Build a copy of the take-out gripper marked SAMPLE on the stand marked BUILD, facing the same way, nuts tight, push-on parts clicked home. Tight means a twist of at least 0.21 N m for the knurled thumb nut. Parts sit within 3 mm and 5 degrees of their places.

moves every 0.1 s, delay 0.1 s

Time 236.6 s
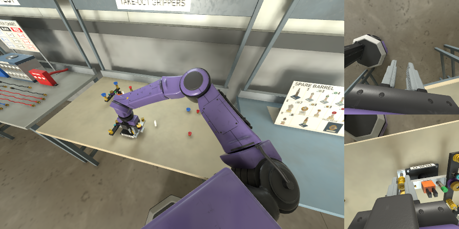C548 R446640341501600499403501524017e521551326 L372612240500600500428500570026e387582161 E470548

R497500499
R498500498
R499500498
R500501498
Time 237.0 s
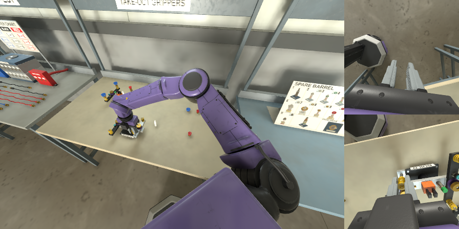C548 R446640340501600500403501525017e521551326 L372612240500600500428500570026e387582161 E470548

R500501499
R500501500
R500501500
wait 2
R500505500
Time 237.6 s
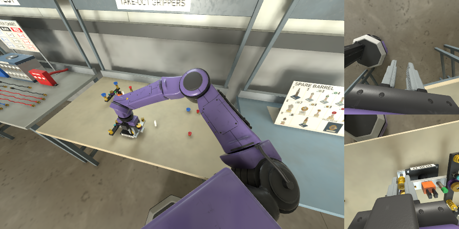C548 R446640340501600500403501524017e521551326 L372612240500600500428500570026e387582161 E470548

R500509499
R499514499
R499515499
R499514499
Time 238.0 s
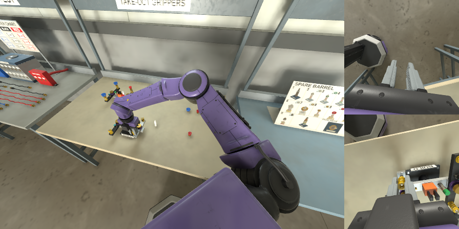C548 R446643340501600500403501525017e520554327 L372612240500600500428500570026e387582161 E470548

R499510499
R499506499
hold
hold
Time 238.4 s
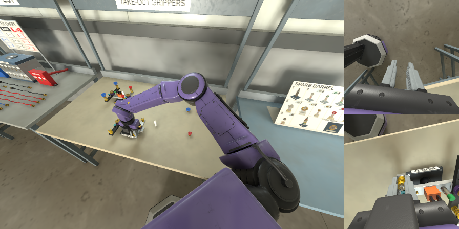C548 R446647340501600500403501524017e520555327 L372612240500600500428500570026e387582161 E470548

R499501499500500500513
hold
hold
hold
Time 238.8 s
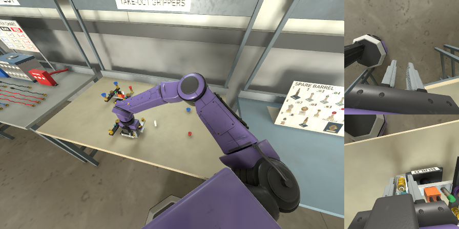C548 R446647340501600500403501524030e520555327 L372612240500600500428500570026e387582161 E470548

R500496501
R500490500
R501479500
R503465500e508478497
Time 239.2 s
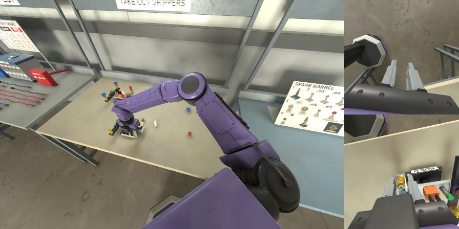C548 R446644340500600500403500524030e520554327 L372612240500600500428500570026e387582161 E470548

R514463502500500500514e518473499
R531471504
R548489506
R557503507
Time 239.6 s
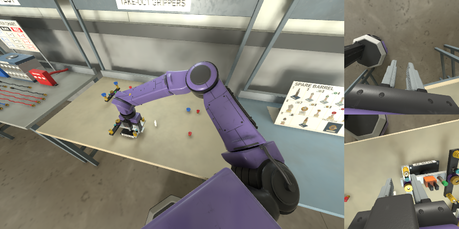C548 R454634341500600500403500524044e530545328 L372612240500600500428500570026e388582162 E470548

R560513507
R561517507
R560518506
R560517506
